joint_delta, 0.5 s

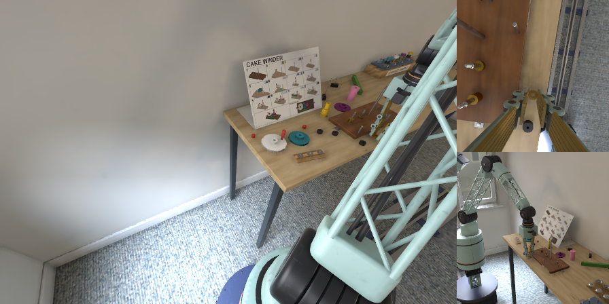R joints 68 37 101 0 42 23, 325 -714 38, 0 0 -100, -100 1 0, 20. Torso joints 29. Base. Camera 51 174 608, 61 -31 -73, -46 -89 0

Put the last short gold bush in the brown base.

R487479397500625513490 B500500500
